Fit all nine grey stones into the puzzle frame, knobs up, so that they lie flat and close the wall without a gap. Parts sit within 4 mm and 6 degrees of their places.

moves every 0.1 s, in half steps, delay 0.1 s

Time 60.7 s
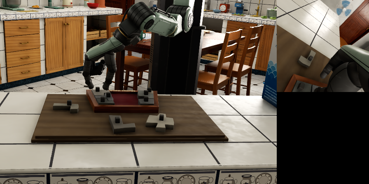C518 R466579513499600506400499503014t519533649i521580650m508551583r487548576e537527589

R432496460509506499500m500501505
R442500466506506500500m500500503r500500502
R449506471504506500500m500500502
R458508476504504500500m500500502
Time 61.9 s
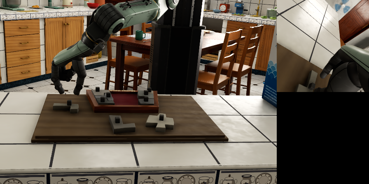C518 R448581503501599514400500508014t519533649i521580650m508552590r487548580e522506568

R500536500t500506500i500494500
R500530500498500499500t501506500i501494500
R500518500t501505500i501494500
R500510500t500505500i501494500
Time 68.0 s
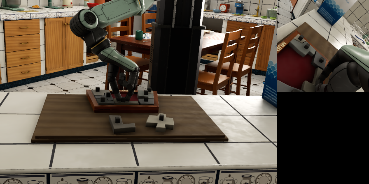C518 R491586508504599489600496503001t519542649i521570651m508554576r487552568e509499570

hold
R500500500t501506499i501493498
R500502500t500502499i500497499
R500500500t500500499i500501500
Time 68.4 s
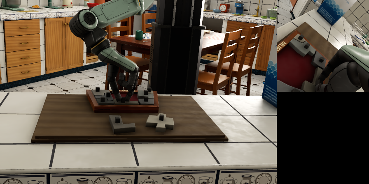C518 R491586508504599489600496503001t519542649i521570651m508554576r487552568e509499570

R500498500t500499500
R500490500i500501500
R501482498t500499500i500501500
R502476494500508500500t500498500i500502500
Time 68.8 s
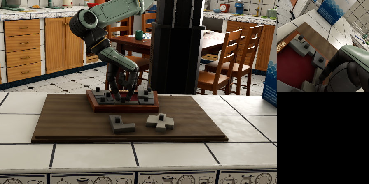C518 R491585508504599489600496503004t519540649i521572651m508554576r487552568e509500571

R500474487502518501500t500494500i499506500m500500502r500499502
R498478476502532501500t500493500i499507499m500498505r500498506
R497484461504548500500t500495500m500499509r500497508
R498492448504564500500m500499505r500498508
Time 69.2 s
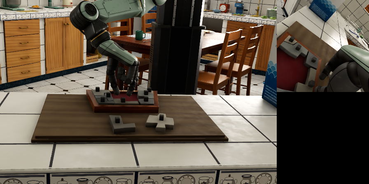C518 R491579505502599490599497489011t519535649i521577650m508554578r487550570e512504574

R498494437504574500500m500500503r500499506
R498496437504576500500m500500503
R496498437504578500500
R497502439503576499500r500500501
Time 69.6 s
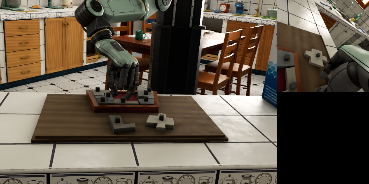C518 R490578492499600495580498440014t519533649i520580650m508552584r487548579e516509576

R497502439501572498500m499500503
R495504443501568498500
R497508450501560498500m500500503
R497512461500548500500m500500502
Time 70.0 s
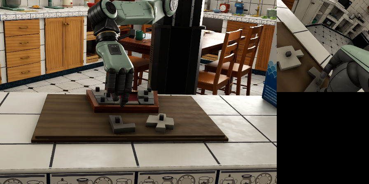C518 R489578479499600499536500407014t519533649i520580650m508552588r487548580e522513577

R497512473500534500500
R499510485500520500500
hold
hold
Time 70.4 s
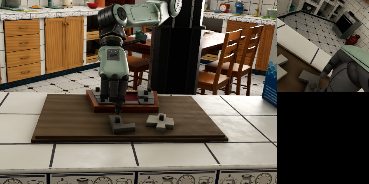C518 R489581473501600500509500400014t519533649i520580650m508552589r487548580e525514575

hold
R498520499t500501500
R498538499t500504500i500497500
R498536499t500505500i500496500
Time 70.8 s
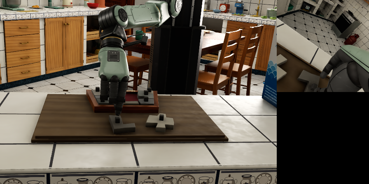C518 R488583473500600500509500400014t519533649i520580650m508552589r487548580e525513575

R500524500
R502514501t500504500i500496500
R502506501t500504500i500496500
R500502500t500504500i500496500
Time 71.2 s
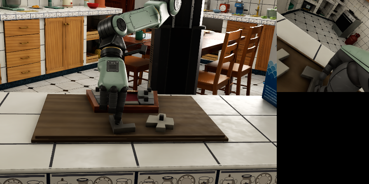C518 R488589473500600500509500400006t519539649i521575650m508552590r487548580e524512574

Rt500504500i500496500
Rt500499500i500496500
Ri500498500
Rt500504499i500497499m500500499
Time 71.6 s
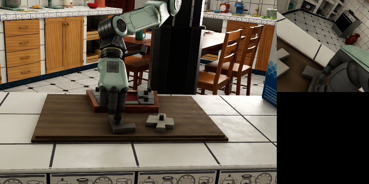C518 R488589473500600500509500400003t519540649i521571650m508552590r487548580e524512574

Rt501509498i501494498m500500497r500500497
Rt501512497i501492497m500500496r500500496
Rt501509497m500500496
Rm500500496r500500496
R500492500i501493498m500500496
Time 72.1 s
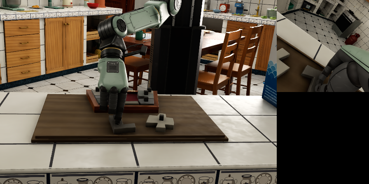C518 R488589473500600500509500400000t519542648i521570650m508552586r487548576e524512574

R499482502500502500500t501508498m500500496r500500497
R499468508500508500500m500500496r500501497
R502460518500514500500m500500496r500501497
R502460530500522500500m500500496r500501497
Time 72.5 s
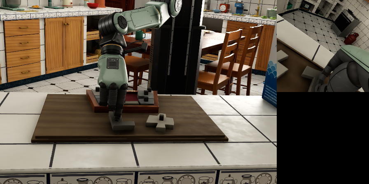C518 R488586473500600500506500400000t520542648i521571650m508553581r487549572e525514576

R500464540500530500500m500500497r500501497
R499468549499536497500
R499476559499544497500t500507499m500501498r500501498
R498484568501550498500
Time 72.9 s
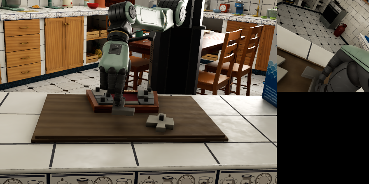C518 R488577484501600499480499402000t520542648i521571650m508553577r487550568e535527590

R500490575501554498500
R501496584501562498500
R501500590499566497500
R500500594498568499500
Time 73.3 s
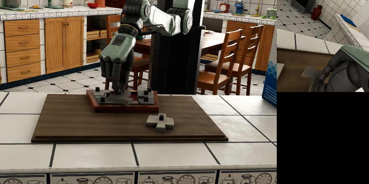C518 R488575501502600497439499421001t519542649i521571650m508554576r487551567e545535605

R499502596500572500500
R500502598501574498500
R500502594500570500500
R500502581500560500500
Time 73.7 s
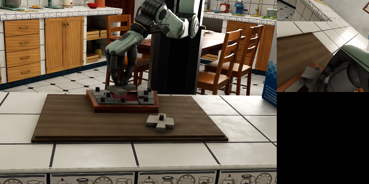C518 R488575523501600494407499464001t519542649i521571650m508554576r487551567e553539617

R500504564500548500500
R499506542502534501500
R500506523503520499500
R501504509503508499500
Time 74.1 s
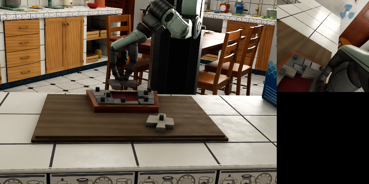C518 R488575535498600493400498495001t519542649i521571650m508554576r487551567e555539620

hold
hold
hold
R500502500498500499500
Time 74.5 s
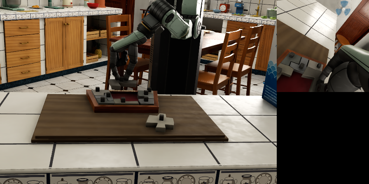C518 R488576536499600494400498498001t519542649i521571650m508554576r487551567e555539620

R502506501497502497500
R504510501496504494500
R502510501496504494500
R499510502
